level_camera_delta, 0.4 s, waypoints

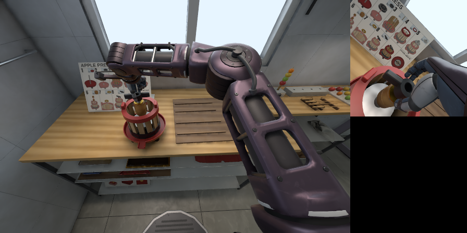R -163 283 416, -2 100 1, -10 -1 99, 46, tips 13 10 105, 20 68 106, 6 69 105, -9 34 55, -18 32 50. Base. Camera 526, 0 70 71, 100 0 0

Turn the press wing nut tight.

R502474502500500500501t500500500i500500500m500500500r500500499l500500500 B500500500
